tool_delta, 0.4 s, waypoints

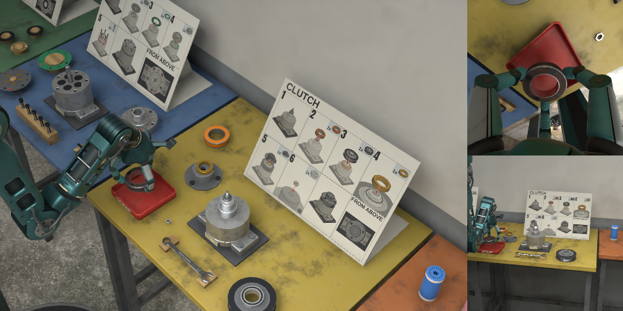R -246 1292 1157, 0 100 -1, -43 0 -90, 69, tips 0 -42 152, 35 20 152, -39 22 152. Camera 2177, 0 72 69, 100 0 0

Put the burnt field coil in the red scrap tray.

R499500517500500500485t500523493i473485489m530486490
